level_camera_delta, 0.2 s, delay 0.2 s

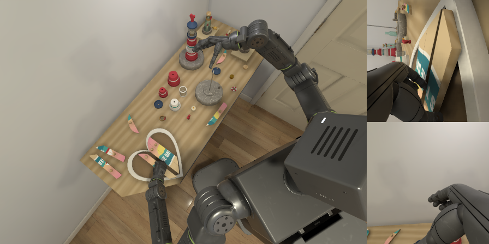R 60 523 464, -64 62 -45, -62 -7 78, 81, tips 13 -10 103, 18 89 104, 3 90 105, -11 90 102, -24 88 86. L -172 936 88, -52 78 36, -59 -1 -81, 24, tips 12 -14 104, 12 -64 105, 6 -37 53, -9 -35 47, -18 -34 43. Base. Camera 1792, -3 94 35, 100 3 0

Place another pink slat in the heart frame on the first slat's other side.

R500500500500500500500 L501498500509500493499t500501500i500500500m499501508r500501506l500501504 B500500500
